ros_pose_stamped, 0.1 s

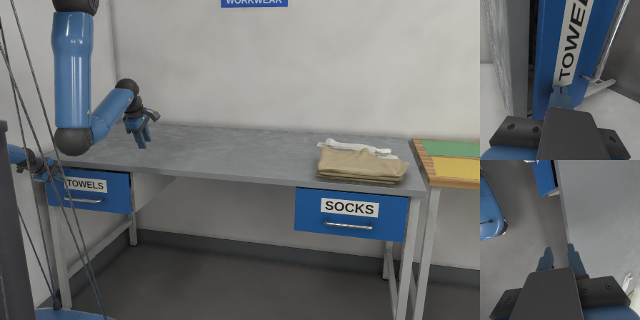R 403 -219 912, 42 -1 -91, 91 -1 42, 30. L 462 208 711, 77 -3 -64, -64 1 -77, 3. Base. Camera -1001 -947 1319, 92 24 -30, 25 -97 0
right_pose: {position: {x: 0.4027, y: -0.2186, z: 0.9116}, orientation: {x: 0.694, y: 0.687, z: 0.152, w: 0.154}}
right_gripper: {position: 0.0300}
left_pose: {position: {x: 0.4623, y: 0.2085, z: 0.7107}, orientation: {x: -0.633, y: 0.647, z: -0.309, w: 0.291}}
left_gripper: {position: 0.0026}
base: {forward: 0.0000, left: 0.0000, turn_left: 0.000}

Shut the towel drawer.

right_pose: {position: {x: 0.4039, y: -0.2183, z: 0.9111}, orientation: {x: 0.694, y: 0.687, z: 0.151, w: 0.154}}
left_pose: {position: {x: 0.4673, y: 0.2075, z: 0.7075}, orientation: {x: -0.634, y: 0.647, z: -0.310, w: 0.288}}
left_gripper: {position: 0.0063}
base: {forward: -0.0002, left: 0.0000, turn_left: 0.000}
